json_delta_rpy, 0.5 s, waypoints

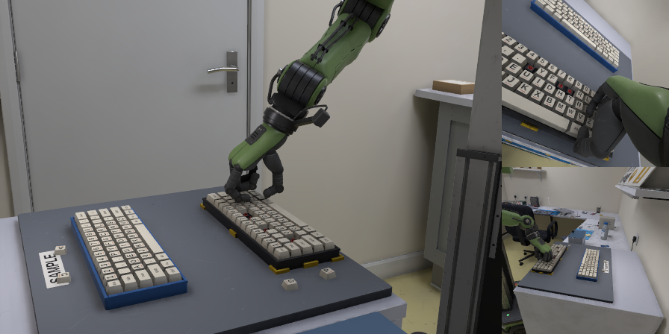R 265 -374 37, -16 -1 -99, 82 -55 -13, 13, tips 17 27 107, 17 66 107, 7 44 74, -10 41 66. Base. Camera 995 186 364, -76 -59 -28, -62 78 1

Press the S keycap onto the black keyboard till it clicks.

{"arm": {"position": {"x": 5.2, "y": -4.8, "z": 13.6}, "rotation": {"roll": -1.2, "pitch": 1.6, "yaw": -2.6}, "grip": 0.19, "thumb": {"thumb_x": 0.1, "thumb_y": 0.3, "thumb_z": 0.7}, "index": {"index_x": -1.7, "index_y": 9.7, "index_z": 5.8}, "middle": {"middle_x": 0.0, "middle_y": 0.1, "middle_z": -0.7}, "ring": {"ring_x": 0.0, "ring_y": 0.1, "ring_z": -0.2}}, "base": {"forward": 0.1, "left": 0.0, "turn_left": 0.0}}
